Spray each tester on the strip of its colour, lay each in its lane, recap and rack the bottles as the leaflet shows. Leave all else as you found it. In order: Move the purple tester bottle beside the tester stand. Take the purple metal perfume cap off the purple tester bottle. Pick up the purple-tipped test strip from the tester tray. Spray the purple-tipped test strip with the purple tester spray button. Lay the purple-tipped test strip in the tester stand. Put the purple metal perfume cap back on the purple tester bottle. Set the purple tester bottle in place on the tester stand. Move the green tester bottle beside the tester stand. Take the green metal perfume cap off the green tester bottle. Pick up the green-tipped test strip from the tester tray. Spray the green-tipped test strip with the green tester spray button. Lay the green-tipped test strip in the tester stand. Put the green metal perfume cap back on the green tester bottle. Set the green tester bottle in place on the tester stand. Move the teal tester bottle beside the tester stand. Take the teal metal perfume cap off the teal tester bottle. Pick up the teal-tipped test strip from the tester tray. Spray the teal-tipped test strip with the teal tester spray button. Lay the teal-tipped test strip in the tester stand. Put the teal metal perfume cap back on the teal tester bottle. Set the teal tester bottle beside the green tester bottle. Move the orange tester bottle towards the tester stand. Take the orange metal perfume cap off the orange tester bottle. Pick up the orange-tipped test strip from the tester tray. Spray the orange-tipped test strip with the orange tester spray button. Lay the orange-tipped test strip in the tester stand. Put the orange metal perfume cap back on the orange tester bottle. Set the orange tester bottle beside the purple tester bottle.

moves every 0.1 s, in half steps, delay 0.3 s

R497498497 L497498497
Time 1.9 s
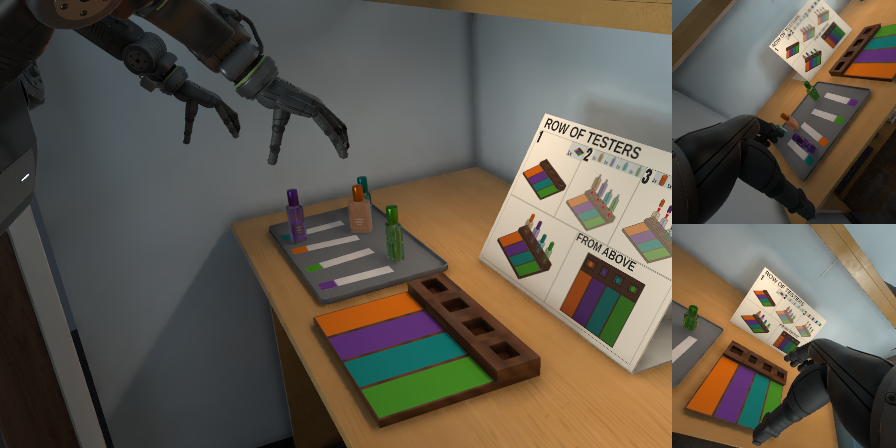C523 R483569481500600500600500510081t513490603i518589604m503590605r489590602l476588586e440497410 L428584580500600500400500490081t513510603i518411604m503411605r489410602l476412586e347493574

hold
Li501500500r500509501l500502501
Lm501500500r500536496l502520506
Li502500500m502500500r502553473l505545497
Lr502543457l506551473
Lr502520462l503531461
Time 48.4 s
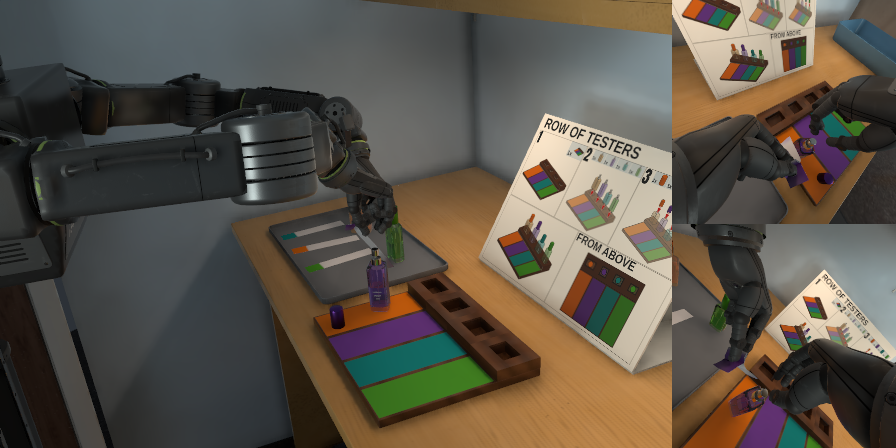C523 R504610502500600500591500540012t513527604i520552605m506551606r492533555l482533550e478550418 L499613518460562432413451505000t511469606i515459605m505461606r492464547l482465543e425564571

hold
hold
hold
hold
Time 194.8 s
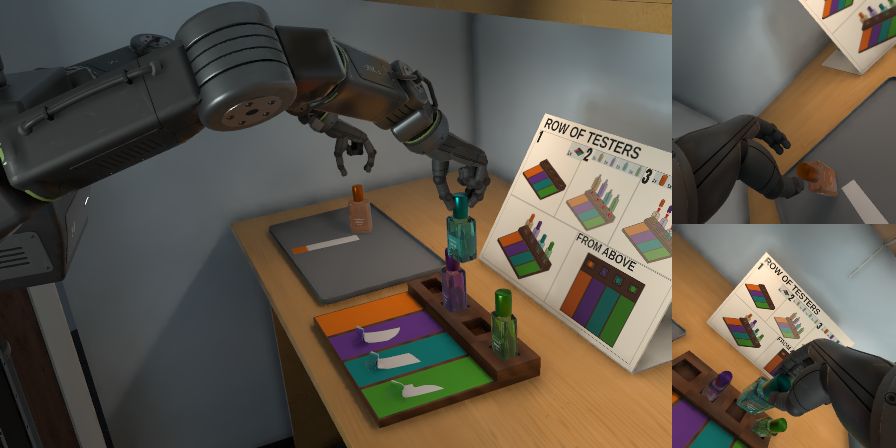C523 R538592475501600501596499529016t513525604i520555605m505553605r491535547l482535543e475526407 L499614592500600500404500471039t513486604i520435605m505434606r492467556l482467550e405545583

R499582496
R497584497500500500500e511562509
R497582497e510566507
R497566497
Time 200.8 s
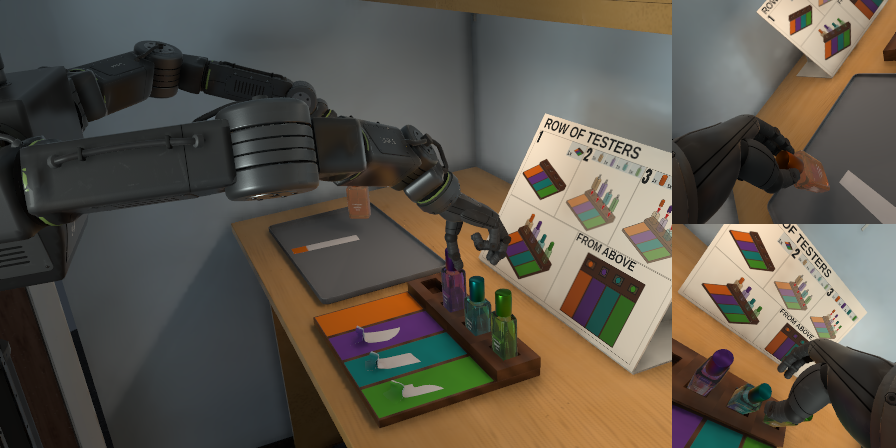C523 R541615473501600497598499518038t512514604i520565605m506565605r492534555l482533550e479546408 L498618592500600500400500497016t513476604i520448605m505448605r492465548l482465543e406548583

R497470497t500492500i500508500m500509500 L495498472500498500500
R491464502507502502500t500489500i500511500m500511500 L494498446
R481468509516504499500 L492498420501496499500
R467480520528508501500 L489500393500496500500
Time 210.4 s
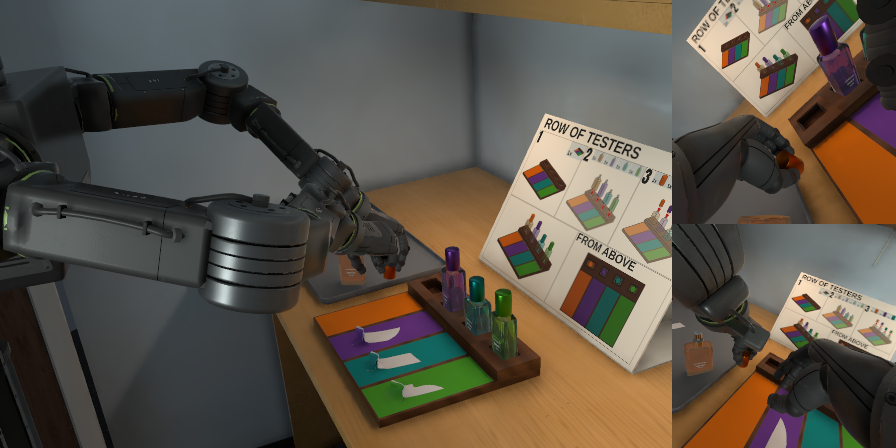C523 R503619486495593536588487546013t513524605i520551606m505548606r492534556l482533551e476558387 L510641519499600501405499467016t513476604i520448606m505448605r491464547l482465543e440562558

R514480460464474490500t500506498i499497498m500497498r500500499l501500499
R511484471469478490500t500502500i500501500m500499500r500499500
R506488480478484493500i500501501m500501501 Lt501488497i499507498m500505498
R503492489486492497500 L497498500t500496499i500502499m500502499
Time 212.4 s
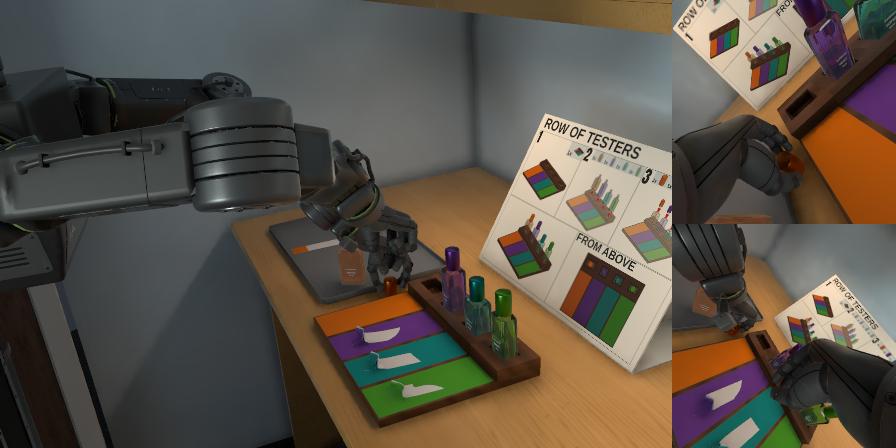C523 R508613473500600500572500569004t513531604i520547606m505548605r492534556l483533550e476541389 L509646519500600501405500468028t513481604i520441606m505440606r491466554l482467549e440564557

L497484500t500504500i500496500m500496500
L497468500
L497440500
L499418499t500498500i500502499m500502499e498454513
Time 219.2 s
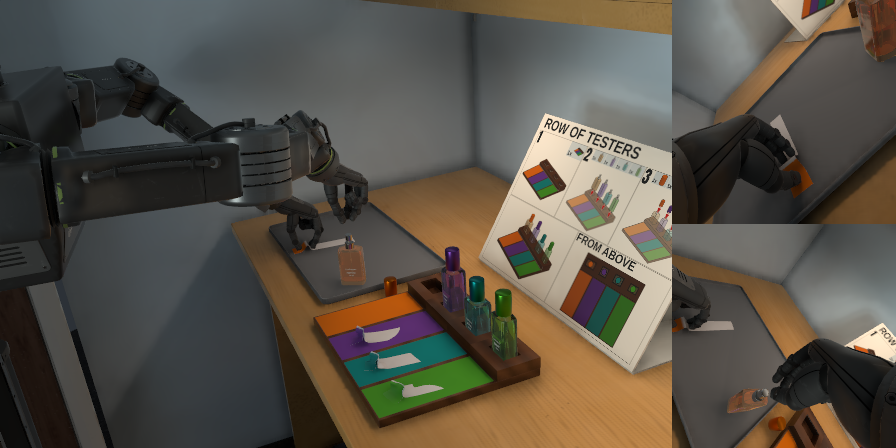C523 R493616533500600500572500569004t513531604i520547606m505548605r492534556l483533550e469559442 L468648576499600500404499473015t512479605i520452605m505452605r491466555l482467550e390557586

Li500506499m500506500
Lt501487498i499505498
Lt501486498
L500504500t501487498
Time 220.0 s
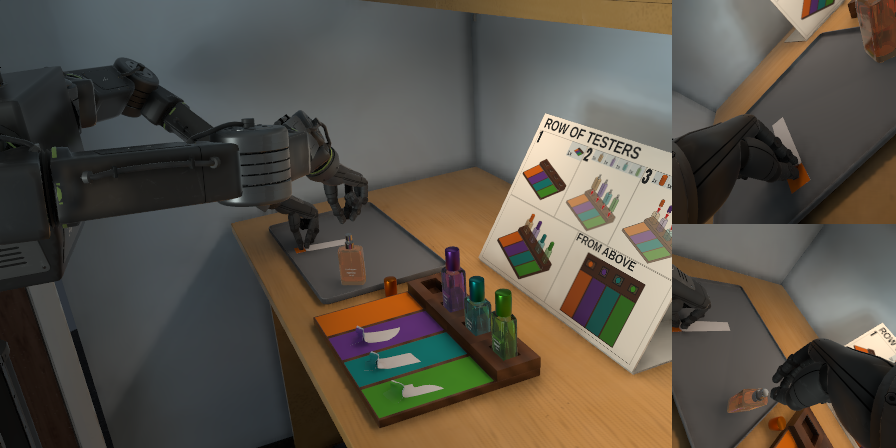C523 R493616533500600500572500569004t513531604i520547606m505548605r492534556l483533550e469559442 L468648576499600500404499473000t512472607i519463604m505461606r491466555l482467550e390556586

L496426496l501500498
L497436497t502477492r500500498l501500498
L499456499i496506497m498507496r500500498
L499476499r500500498l500500498
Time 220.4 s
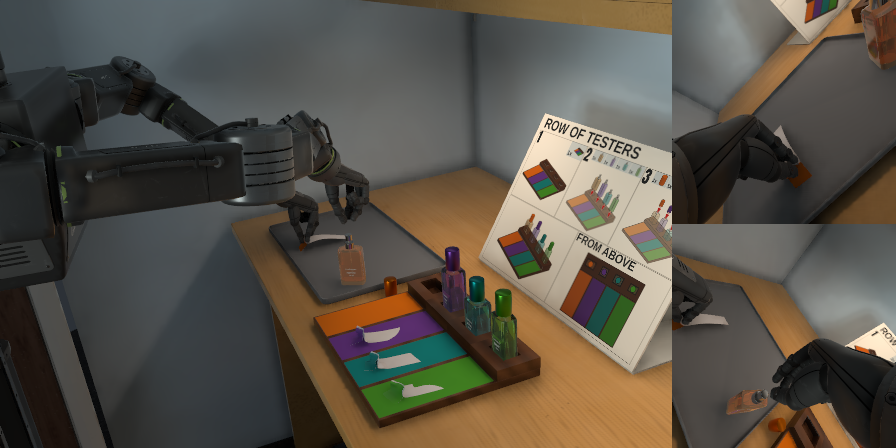C523 R493616533500600500572500569004t513531604i520547606m505548605r492534556l483533550e470559441 L469641577500600500404500473000t512471606i521462604m505463605r491466553l482467548e385554587

Lr500500498l500500498
Lr500500498
Lr500499498l500499498
Lr500499498
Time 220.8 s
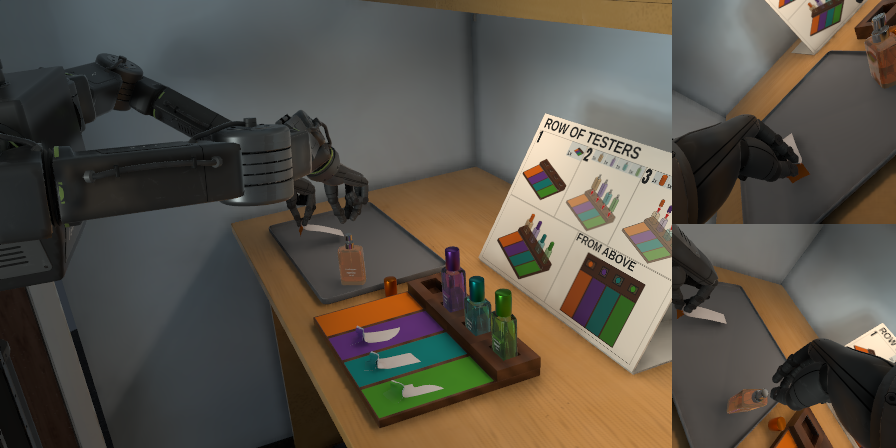C523 R493616533500600500572500569004t513531604i520547606m505548605r492534556l483533550e470559441 L469634577500600500404500473000t512470606i520461604m505462605r492466551l482467546e382553587

hold
Lr500499499l500499499
L500498497497498500500
L503496494493498504500r500499499
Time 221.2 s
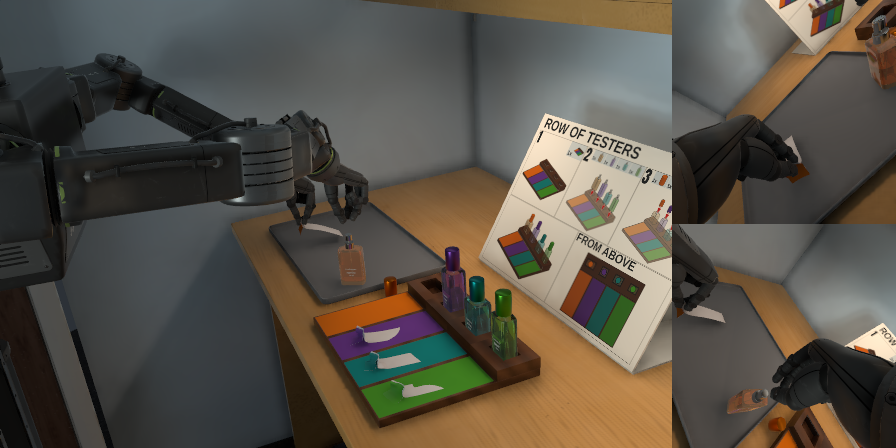C523 R493616533500600500572500569004t513531604i520547606m505548605r492534556l483533550e470559441 L469634577500600500404500473000t512470606i520461604m505462605r492465548l482466544e382553587

L509492492486496508500
L515486486475496512500
L522482482468494516500
L528478474462494518500
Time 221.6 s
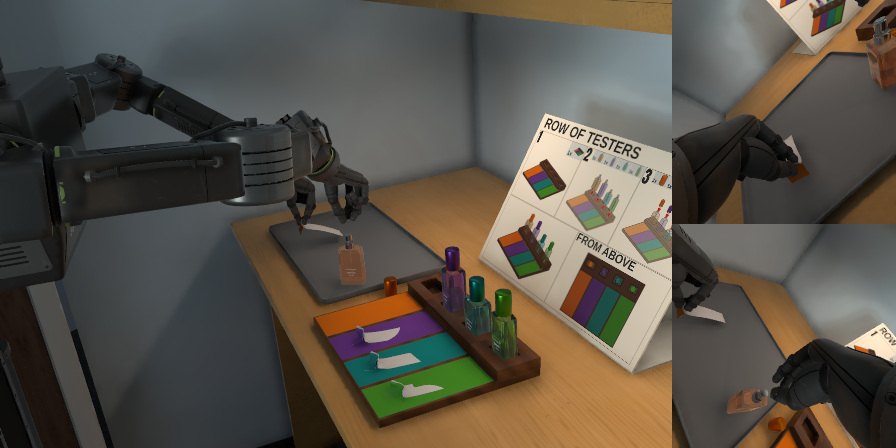C523 R493616533500600500572500569004t513531604i520547606m505548605r492534556l483533550e470559441 L469633576499600497404498473000t512470606i520461604m505462605r492464547l482465543e383553587

L531474472460494518500
L534472469460494518500
L534472469460494518500
L534472469460494518500
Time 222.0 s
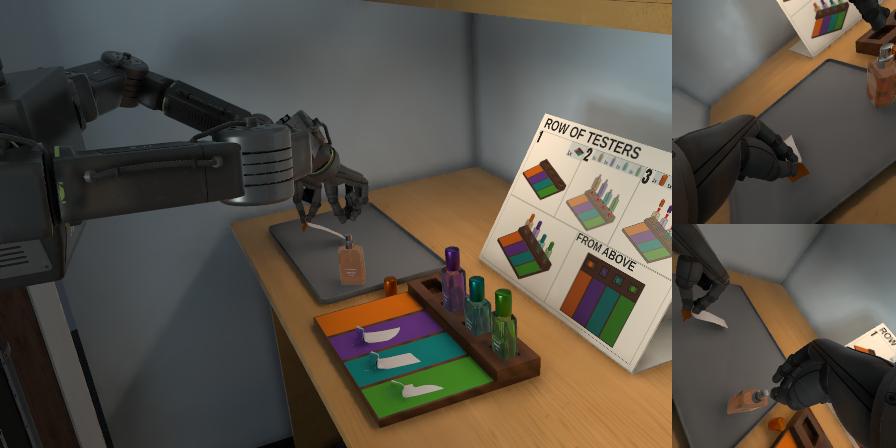C523 R493616533500600500572500569004t513531604i520547606m505548605r492534556l483533550e470559441 L473631573490597479406484471000t512470606i520461604m505462605r492464547l482465543e389551586

L532474467460492518500
L532476467460492518500
L532476467460492518500
L532476467460494518500
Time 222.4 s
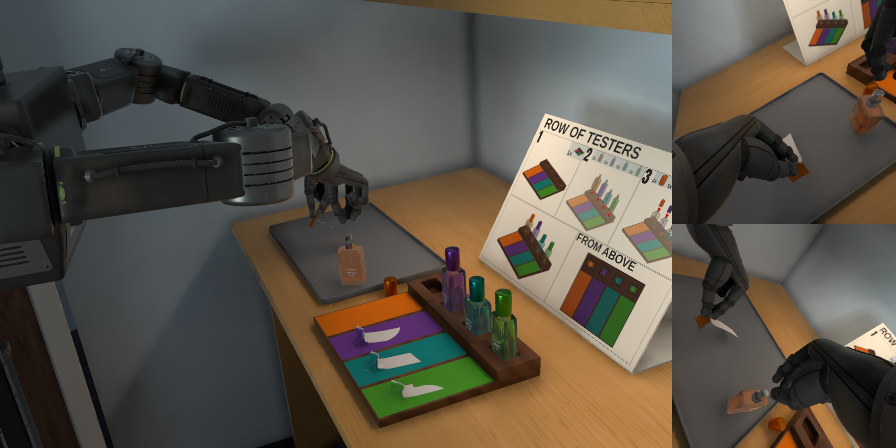C523 R493616533500600500572500569004t513531604i520547606m505548605r492534556l483533550e470559441 L478626567481588456409467474000t512469606i520461604m505462605r492464547l482465543e397551585

L532476467460494518500e563510480
L532476467460494518500
R499502496e497518500 L531476466460492518500
R499508496e496526501 L527480467461492517500
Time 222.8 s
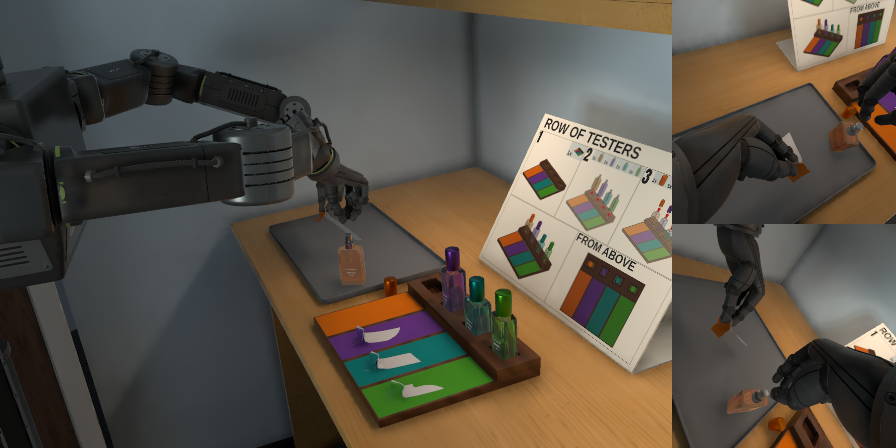C523 R493616533500600500572500569004t513531604i520547606m505548605r492534556l483533550e470559441 L484622562474572436415451480000t512469606i520461604m505462605r492464547l482465543e406553583

R497514497e494530503 L517486462465494516500
R497516497e493528504 L509488454474496513500
R497514497e493528504 L499494452483498508500
R497508497e494522503 L496494457
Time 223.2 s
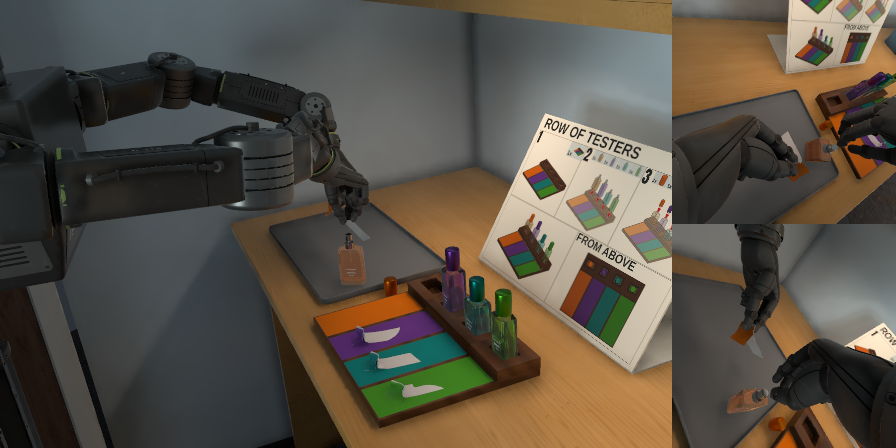C523 R493617533500600500572500569004t513531604i520547606m505548605r492534556l483533550e469562441 L489618556470552420422439489000t512469606i520461604m505462605r492464547l482465543e414556579

Re496514504 L494498470
hold
L498498491
hold
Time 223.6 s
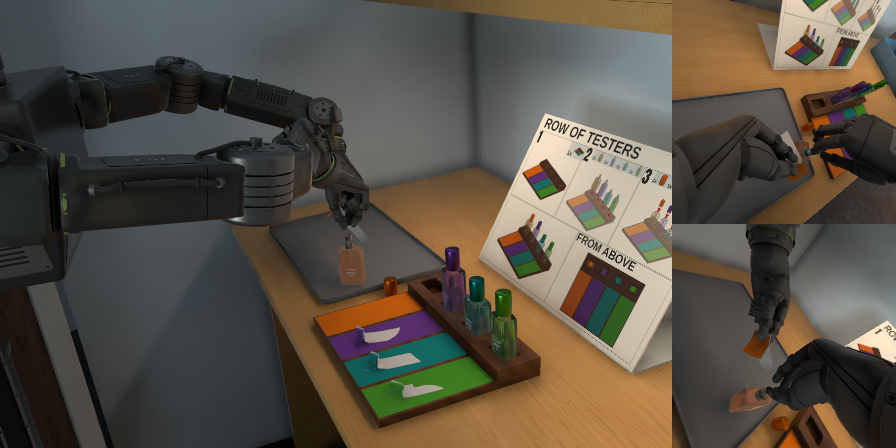C523 R493620533500600500572500569004t513531604i520547606m505548605r492534556l483533550e469566441 L490617549469542415425434495000t512469606i520461604m505462605r492464547l482465543e415556579

hold
hold
hold
hold
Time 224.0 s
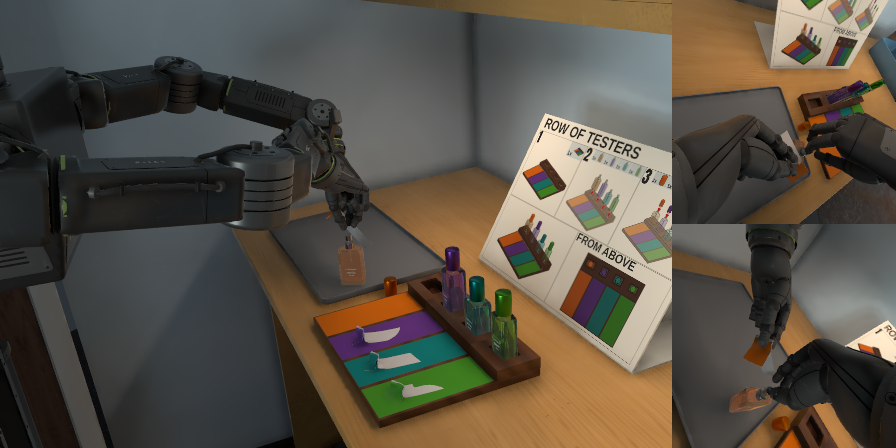C523 R493620533500600500572500569004t513531604i520547606m505548605r492534556l483533550e468566441 L490617547469542415425434495000t512469606i520461604m505462605r492464547l482465543e415556579

R497506497t500505500i500494499m500495500
R497516497
R497524497t500505500m500495500
R497526497t500504499m500498499
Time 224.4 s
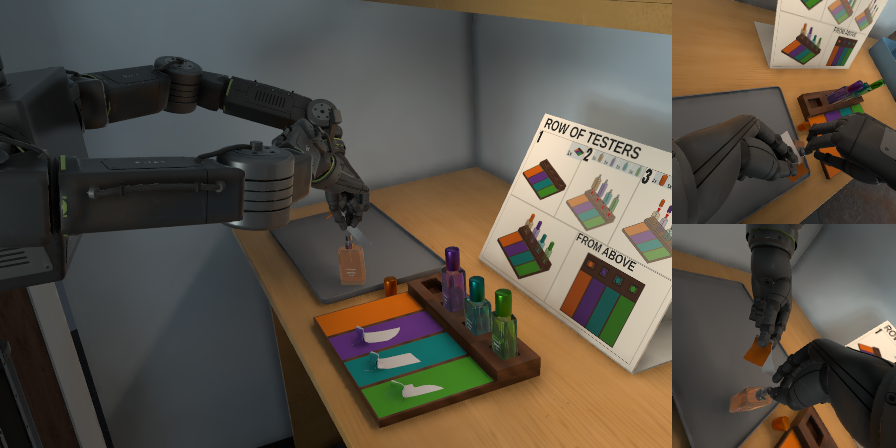C523 R493620533500600500572500569004t513531604i520547606m505548605r492534556l483533550e468566441 L490617547469542415425434495000t512469606i520461604m505462605r492464547l482465543e415556579

R497524497t501511496i499494498m500495497r500500498l500500499
R496522496t502518492i497491496m499493496l500500498e491524502
Rt502521490i497489496m499492496r500500497 L499498499
Ri497490496l500500498
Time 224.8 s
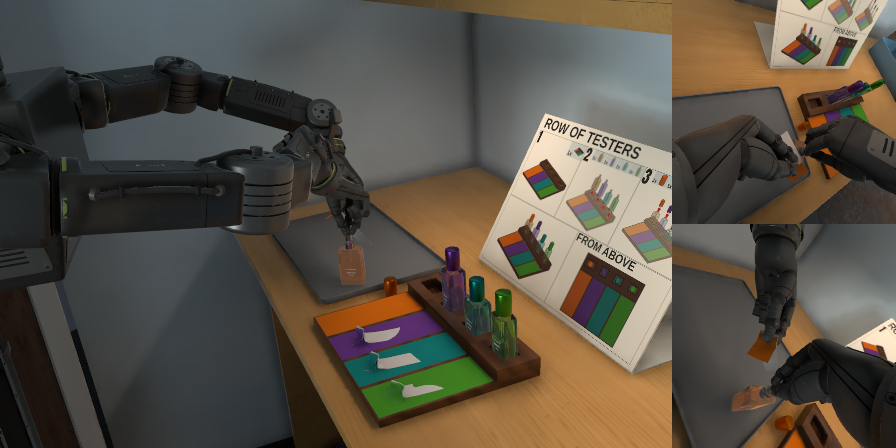C523 R493623533500600500572500569000t513535605i520543605m505542604r492534556l483533550e468568441 L490617547469542415425434495000t512469606i520461604m505462605r492464547l482465543e415556579

R501508499r500500498l500500498
R501502499t502517492e496512501
R501482499t502511495i498496498m500498499
R500462497t501498500i500505501m500506501r499500502l500500501
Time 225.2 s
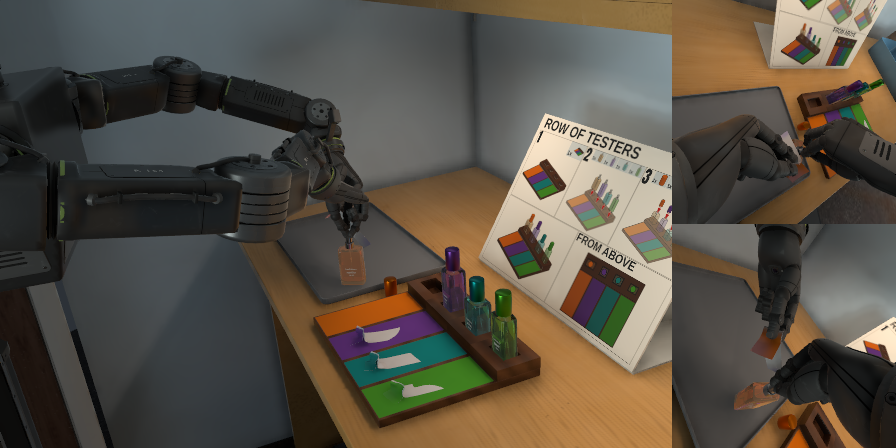C523 R493624533500600500572500570000t513539603i521541605m505540603r492534553l482533547e467570441 L489616547469542415425434495000t512469606i520461604m505462605r492464547l482465543e415556579

R500452497t500490501i500508500m501511502r499501503l500500503
R497452497t500489501i500509500
R496468496m500506501r500500502l500500502
Rl500500501
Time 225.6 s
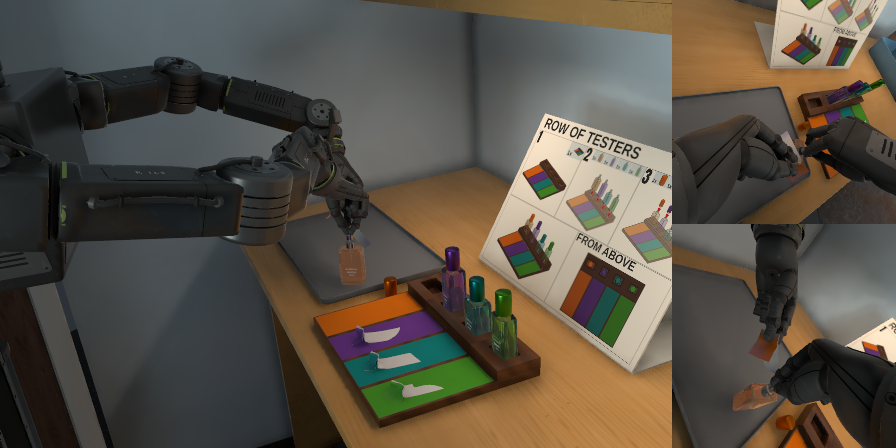C523 R493621533500600500572500569000t513537603i520544606m505544604r492534553l482533547e468569441 L490617548469542415425434495000t512469606i520461604m505462605r492464547l482465543e415556579

R497494497m500501500
hold
hold
hold
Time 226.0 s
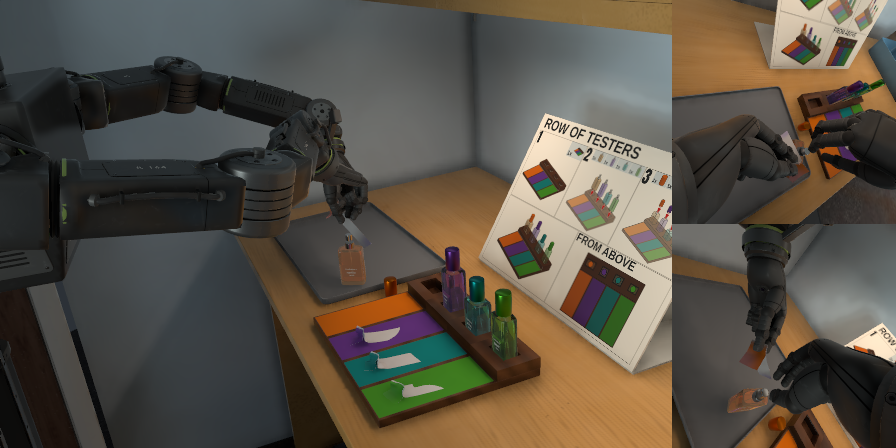C523 R493616533500600500572500569011t513527604i520552606m505551605r491534555l482533550e468568440 L489617547469542415425434495000t512469606i520461604m505462605r492464547l482465543e415556579

R501498486500502500500t500494500i500505500m500506500 L499490501
R507498472500504500500t500489500i500511500m500511500 L500480508
R515496445500506500500t500487500i500512500m500512500 L502460520
R524494420500508500500 L502444523
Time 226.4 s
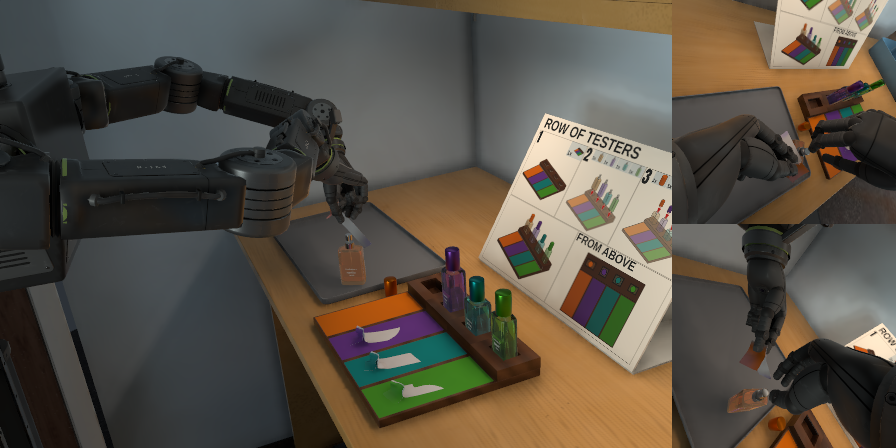C523 R493616533500600500572500569012t513527604i520552606m505552605r492534555l482533550e469567440 L490617548469542415425434495000t512469606i520461604m505462605r492464547l482465543e415556579

R531492395500510500500m500504500e532498408 L502440514504500499500
R537492378500510500500e531494392 L500448497512502495500
R539490369500510500500e526492384 L498464472523504490500
R541492364499510501500e518494380 L496480449533508486500
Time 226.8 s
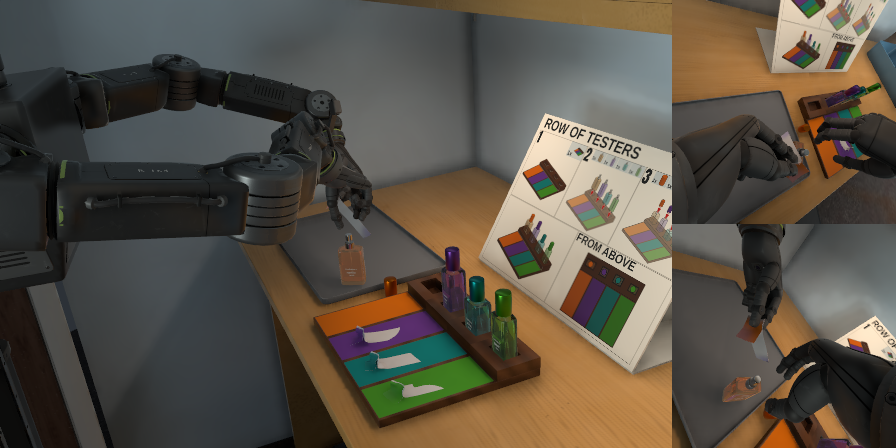C523 R496615523500600500575500567037t513514604i520564606m505564605r492534555l482533550e473568429 L490610551469542415425434495000t512469606i520461604m505462605r492464547l482465543e414554579

R542490366499510501500e509494383 L496488428538508482500
R542492366499510501500e502492387 L495492415540508479500
R541490367500512500500e493490384 L495492406542510478500
R541490367500512500500e487488389 L495492404542510478500
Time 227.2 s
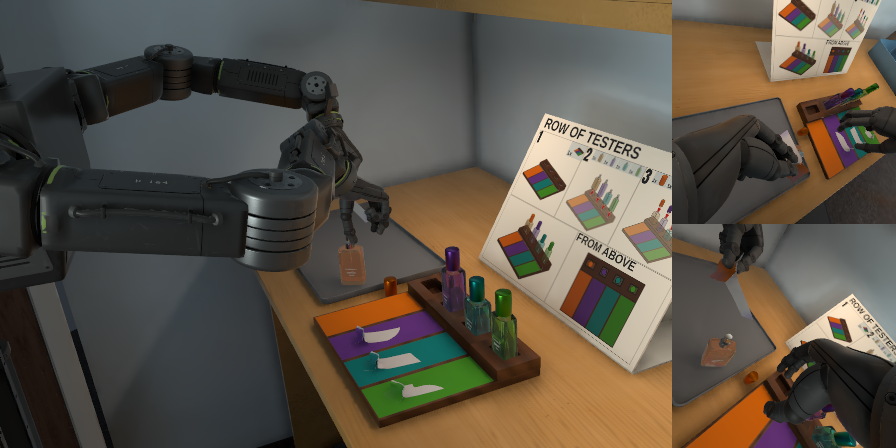C523 R503614502501600500578499562039t513513604i520565606m505565605r492534555l482533550e476567409 L490605546470555422421440488000t512469606i520461604m505462605r492464547l482465543e411548581

R542490366500512500500 L495492401542510478500e535452479
R542492366499510501500 L495492401542508478500e541448473
R541492367499510501500 L495494401542508478500e554450464
R538492373499510501500 L494494402542508478500e564456454
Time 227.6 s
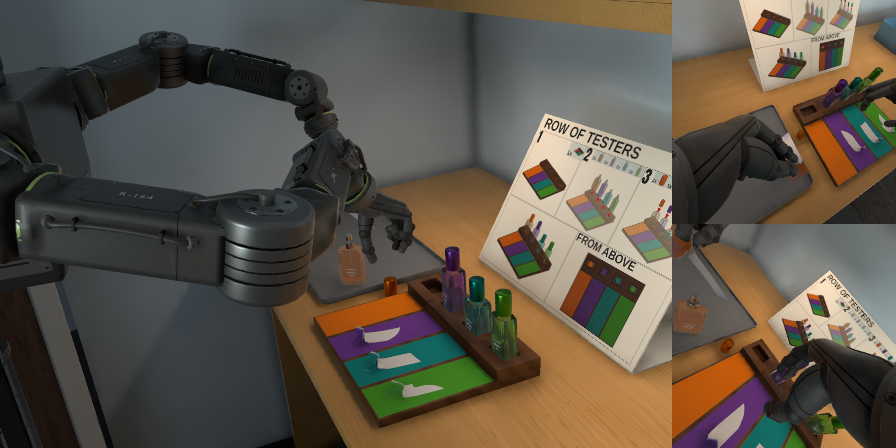C523 R510613480501600500582499557039t513513604i520565606m505565605r492534555l482533550e475565389 L490605532474576440413455479000t512469606i520461604m505462605r492464547l482465543e413541579

R533492391500510500500 L495496404542510478500e572458445
R526494413500510500500 L495496404542510478500
R518496443 L495496406542508478500
R508496468 L495498412542508478500
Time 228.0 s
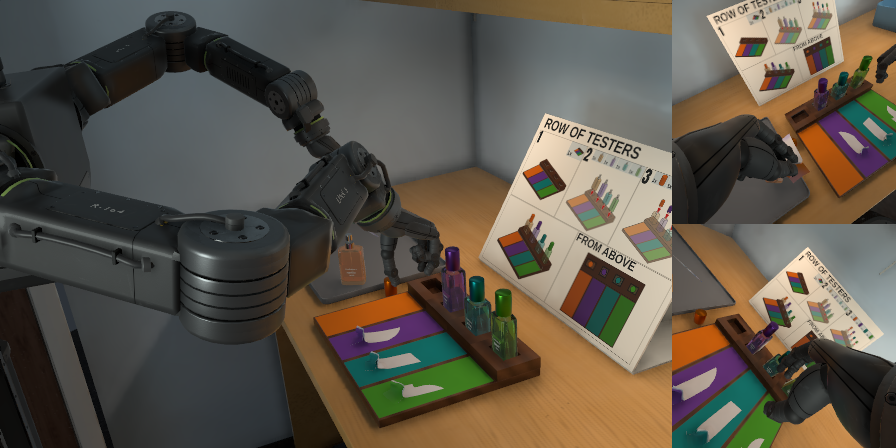C523 R517611458500600500586500552039t513513604i520565606m505565605r492534555l482533550e469563373 L490604516483591462407472475000t512469606i520461604m505462605r492464547l482465543e423533573

L494510426538508479500
R499498496 L495526442532508481500
L496556463522504488500e555522439
L496582481e544546456
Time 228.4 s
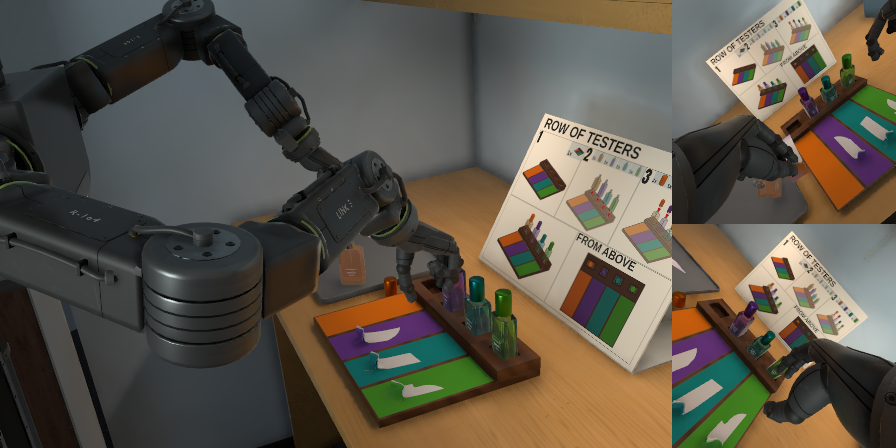C523 R520611448500600500587500549039t513513604i520565606m505565605r492534555l482533550e467562368 L490605501493599487404490475000t512469606i520461604m505462605r492464547l482465543e436528560

L497602494e534562474
L497606500501500499500e528572480
L496590501e520562484
L496568501
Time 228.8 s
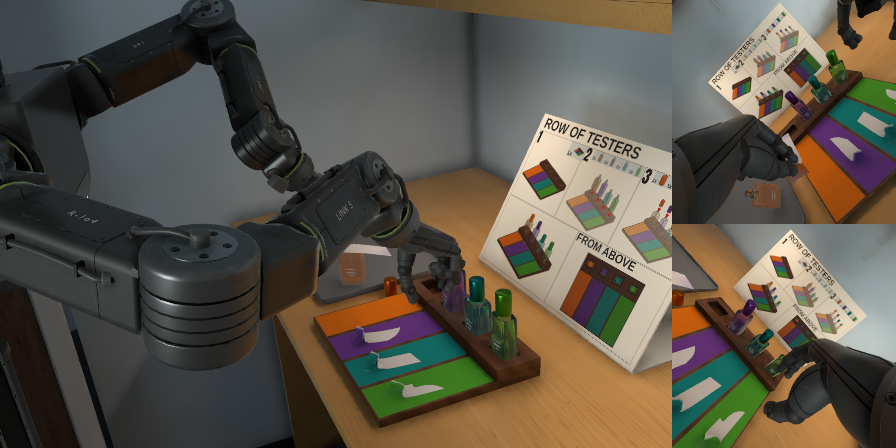C523 R521611448500600500587500549039t513513604i520565606m505565605r492534555l482533550e467562368 L490615495499600500403499477000t512469606i520461604m505462605r492464547l482465543e444534551

L496538501
hold
hold
hold
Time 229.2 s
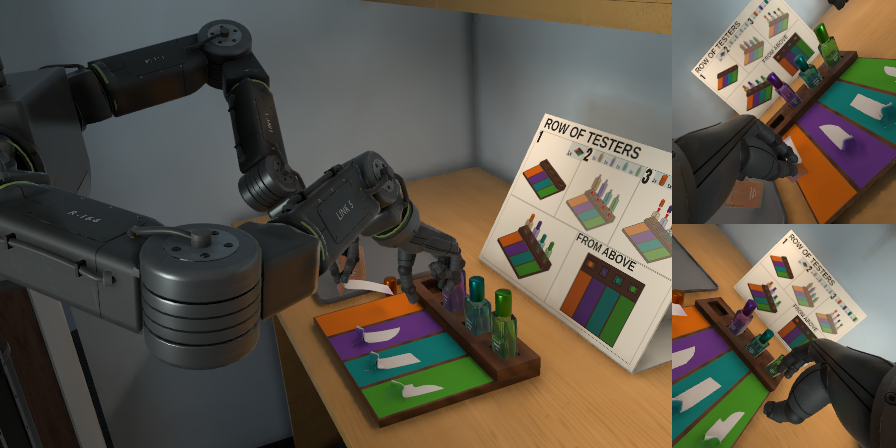C523 R521611448500600500587500549039t513513604i520565606m505565605r492534555l482533550e467562368 L490630495500600500403500477000t512469606i520461604m505462605r492464547l482465543e447543549

hold
hold
hold
R497498503 L499500501
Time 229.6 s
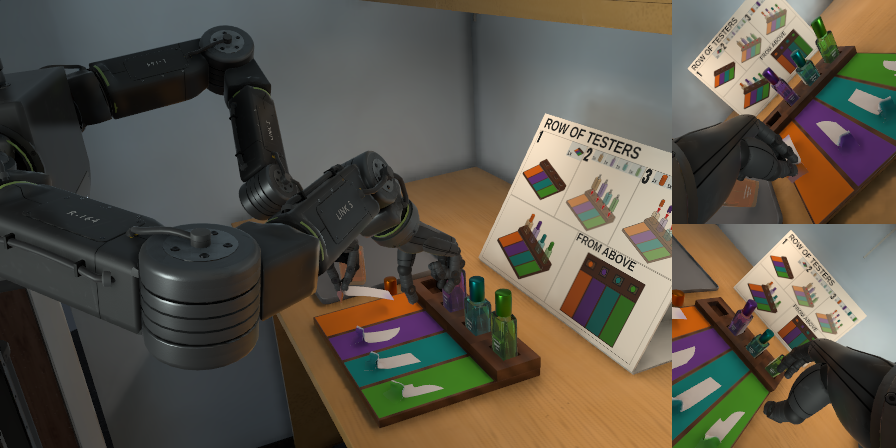C523 R520611448500600500587500549039t513513604i520565606m505565605r492534555l482533550e467562368 L489631495500600500403500477000t512469606i520461604m505462605r492464547l482465543e447544549

hold
hold
L499498501
hold
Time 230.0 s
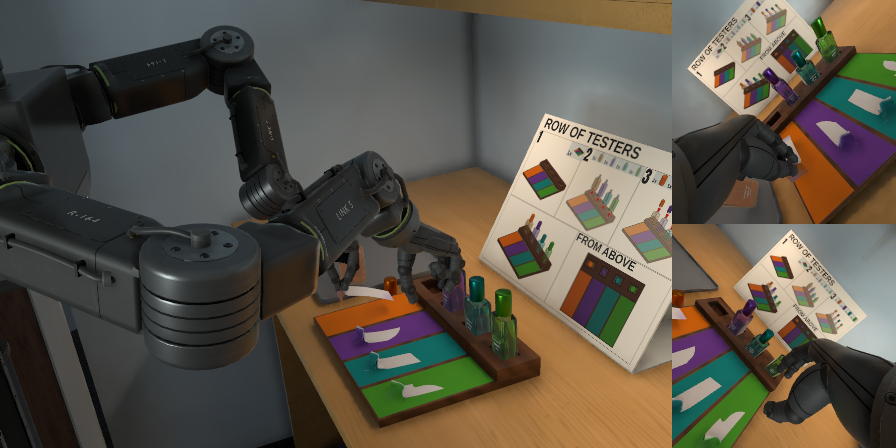C523 R520611448500600500587500549039t513513604i520565606m505565605r492534555l482533550e467562368 L490631495500600500403500477000t512469606i520461604m505462605r492464547l482465543e447544549

L499498501
hold
L496506501500502500500
L492516500
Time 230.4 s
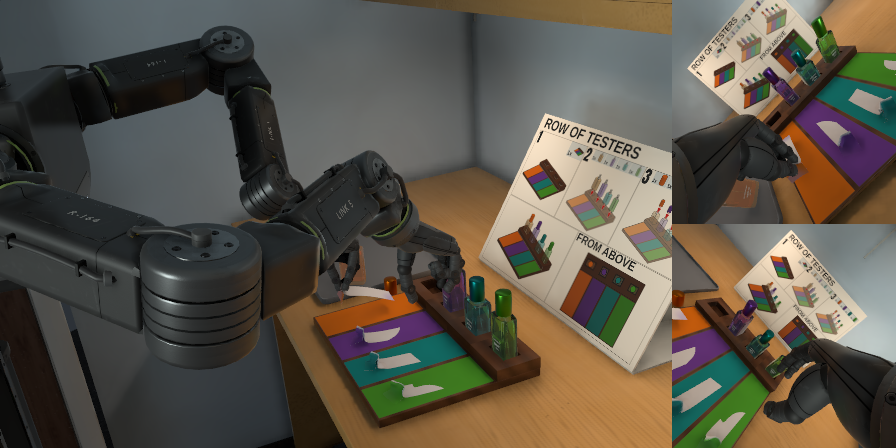C523 R520611448500600500587500549039t513513604i520565606m505565605r492534555l482533550e467562368 L490631495500600500403500477000t512469606i520461604m505462605r492464547l482465543e447544549

L487534498500504500500
Re501498501 L485550495500506500500e498554504
L489556497e497560506
L497554500
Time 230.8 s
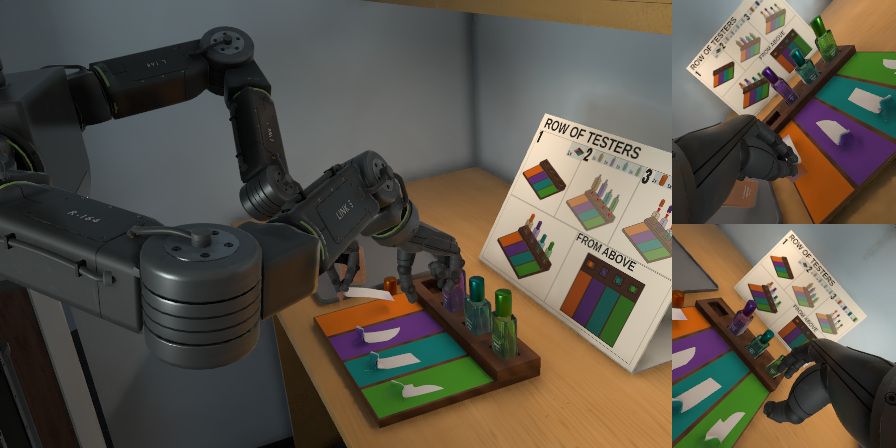C523 R520611448500600500587500549039t513513604i520565606m505565605r492534555l482533550e467562368 L489632495500600500403500478000t512469606i520461604m505462605r492464547l482465543e447545549

L504542504
L507530505e497532500
L506518503t502482493i498505498m500505497e496522504
Lt501496497i501493501m501492500r500500503l501502502
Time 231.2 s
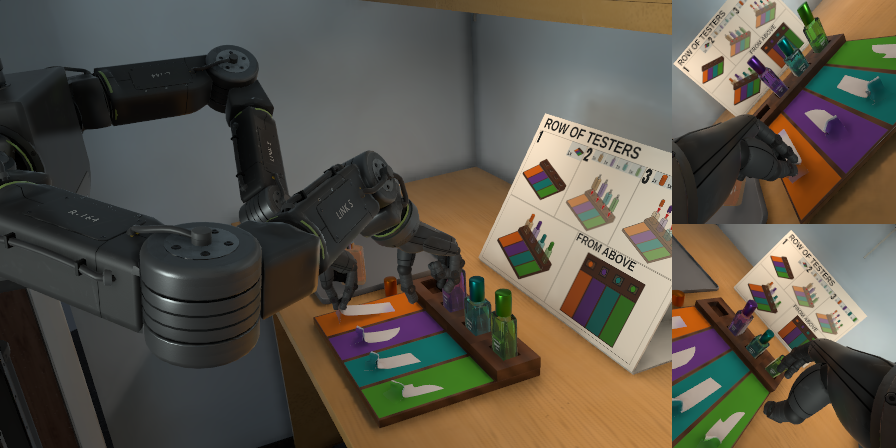C523 R520611448500600500587500549039t513513604i520565606m505565605r492534555l482533550e467562368 L488642495499600500402499480000t512469606i520461604m505462605r492464547l482465543e447554549

L497502500t500512499i501479502m500478501r500502507l500501504
L493500498t499517499i500477501m500479501l500501504
L492500500t499518500i500485500m499481500r500501503l500501503
L492498500t500509500i499491499r500500502l500500501
